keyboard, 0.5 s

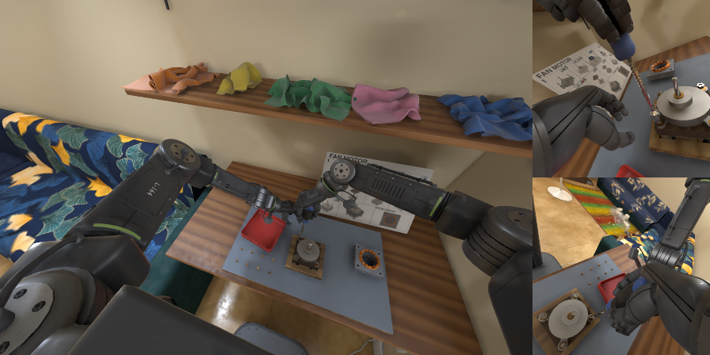R 134 512 319, 7 99 -11, -100 8 2, 19, tips 13 23 104, 20 53 105, 5 57 105, -8 36 46, -18 35 43. L 111 629 371, 28 94 -17, -93 22 -30, 26, tips 12 -20 104, 20 -59 106, 5 -58 105, -8 -34 55, -18 -33 50. Base. Camera 755, 0 71 70, 100 0 0

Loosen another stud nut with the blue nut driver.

R> r6 q9 x15 thumb -1 1 -1 L> a1
